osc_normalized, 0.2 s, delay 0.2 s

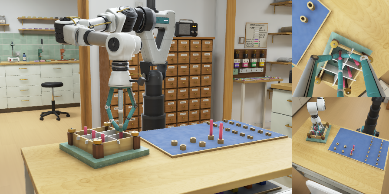R 509 -541 855, 0 -1 -100, -4 -100 1, 7, tips 0 -11 198, 8 4 199, -8 5 199. Base. Camera 1464 -1134 1145, -80 58 -16, 59 81 0

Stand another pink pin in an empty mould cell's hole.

[-0.003, 0.003, -0.027, 0.000, 0.000, 0.000, 1.00, 0.000, 0.000, 0.000, 0.000, 0.000, 0.000, 0.000, 0.000, 0.000, 0.000, 0.000, 0.000]
